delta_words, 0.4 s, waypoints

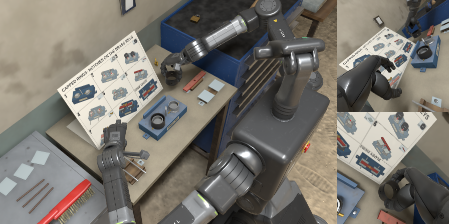R 20 1063 1042, 0 100 0, -80 0 60, 53, tips 15 13 124, 24 81 125, 6 81 125, -10 42 56, -22 42 51. L -165 1035 694, -2 91 41, 5 41 -91, 55, tips 15 -12 124, 24 -82 126, 6 -81 125, -10 -40 66, -21 -39 59. Base. Camera 1157, 0 78 62, 100 0 0

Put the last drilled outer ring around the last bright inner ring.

R right 5 up 21 near 78 ccw 29 close 15t501515498i499493499m500492498r499501500l501500500 L right 0 tipaway 0 open 1t500500500i500500500r500500500l500500500 B500500500
